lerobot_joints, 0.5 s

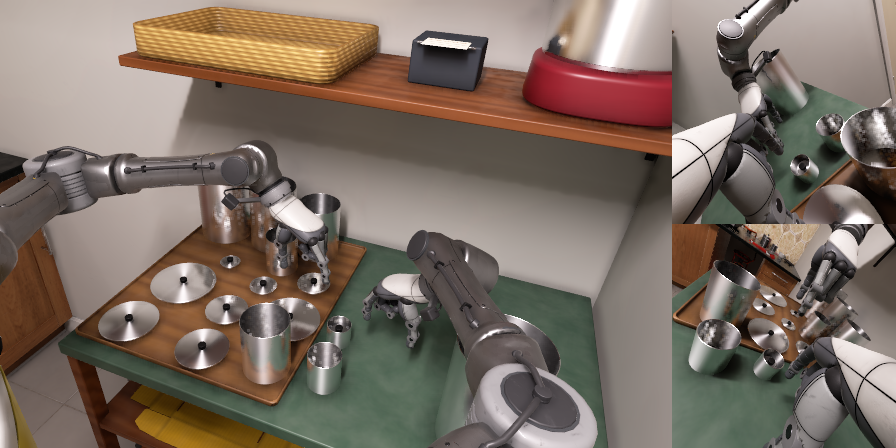R joints 80 24 -73 66 113 -56 -49, 698 80 84, -1 6 -100, -11 99 6, 57, tips 10 1 134, 16 101 135, 7 47 80, -11 43 71. L joints 49 67 -41 110 98 -61 -24, 624 250 155, 3 -6 -100, -35 93 -7, 57, tips 10 0 134, 17 -101 136, 7 -47 80, -11 -44 71. Torso joints 748. Base. Camera 153 -344 733, 58 62 -52, 75 -66 5
{"right_j1.pos": 80.0, "right_j2.pos": 24.1, "right_j3.pos": -72.9, "right_j4.pos": 66.4, "right_j5.pos": 113.2, "right_j6.pos": -56.0, "right_j7.pos": -49.2, "right_grip.pos": 55, "right_thumb_x.pos": 10.5, "right_thumb_y.pos": 0.7, "right_thumb_z.pos": 133.6, "right_index_x.pos": 16.5, "right_index_y.pos": 101.3, "right_index_z.pos": 135.0, "right_middle_x.pos": 6.6, "right_middle_y.pos": 46.8, "right_middle_z.pos": 80.4, "right_ring_x.pos": -10.5, "right_ring_y.pos": 43.3, "right_ring_z.pos": 71.2, "left_j1.pos": 49.4, "left_j2.pos": 67.3, "left_j3.pos": -40.9, "left_j4.pos": 109.8, "left_j5.pos": 97.8, "left_j6.pos": -61.2, "left_j7.pos": -23.9, "left_grip.pos": 55, "left_thumb_x.pos": 10.3, "left_thumb_y.pos": -0.2, "left_thumb_z.pos": 134.2, "left_index_x.pos": 16.5, "left_index_y.pos": -100.9, "left_index_z.pos": 135.8, "left_middle_x.pos": 6.9, "left_middle_y.pos": -46.8, "left_middle_z.pos": 80.2, "left_ring_x.pos": -10.7, "left_ring_y.pos": -43.6, "left_ring_z.pos": 70.8, "t1.pos": 748.5, "forward.pos": 0.0, "left.pos": 0.0, "turn_left.pos": 0.0}

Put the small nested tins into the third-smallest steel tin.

{"right_j1.pos": 79.5, "right_j2.pos": 15.9, "right_j3.pos": -68.2, "right_j4.pos": 54.4, "right_j5.pos": 115.3, "right_j6.pos": -67.1, "right_j7.pos": -65.6, "right_grip.pos": 56, "right_thumb_x.pos": 10.4, "right_thumb_y.pos": -0.2, "right_thumb_z.pos": 133.9, "right_index_x.pos": 16.5, "right_index_y.pos": 101.5, "right_index_z.pos": 135.0, "right_middle_x.pos": 6.6, "right_middle_y.pos": 46.8, "right_middle_z.pos": 80.5, "right_ring_x.pos": -10.5, "right_ring_y.pos": 43.3, "right_ring_z.pos": 71.8, "left_j1.pos": 44.7, "left_j2.pos": 61.4, "left_j3.pos": -44.2, "left_j4.pos": 104.6, "left_j5.pos": 93.0, "left_j6.pos": -57.4, "left_j7.pos": -29.8, "left_grip.pos": 55, "left_thumb_x.pos": 10.8, "left_thumb_y.pos": -0.2, "left_thumb_z.pos": 134.3, "left_index_x.pos": 16.6, "left_index_y.pos": -101.1, "left_index_z.pos": 135.8, "left_middle_x.pos": 6.9, "left_middle_y.pos": -46.8, "left_middle_z.pos": 80.3, "left_ring_x.pos": -10.7, "left_ring_y.pos": -43.6, "left_ring_z.pos": 70.9, "t1.pos": 748.6, "forward.pos": 0.0, "left.pos": 0.0, "turn_left.pos": 0.0}
